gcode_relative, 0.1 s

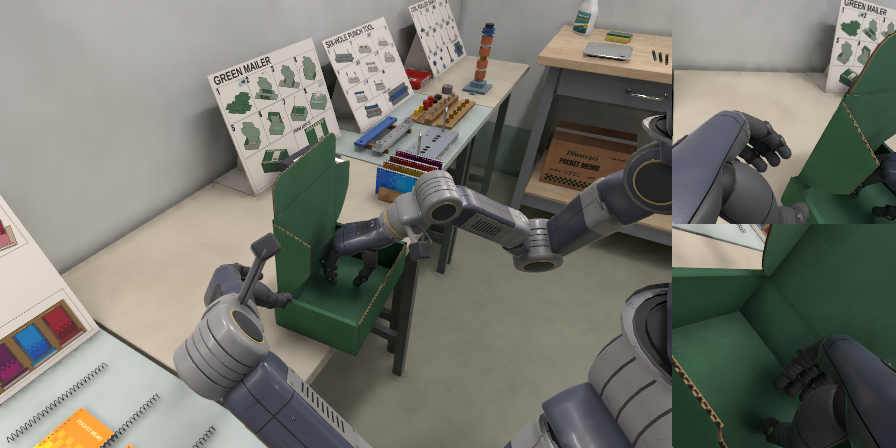R 513 -24 828, 18 5 -98, 87 46 18, 30, tips 15 24 124, 21 69 126, 4 69 126, -13 70 121, -28 72 109. L 541 157 938, -7 -77 -63, -99 10 -2, 47, tips 15 -16 124, 21 -77 125, 4 -77 125, -12 -78 121, -27 -80 110. Base. Camera 211 515 1402, 42 -69 -59, -86 -52 0

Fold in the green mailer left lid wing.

T1 G91 G1 X-0.2 Y0.9 Z0.8 A0.0 B0.0 C0.0 S29.8
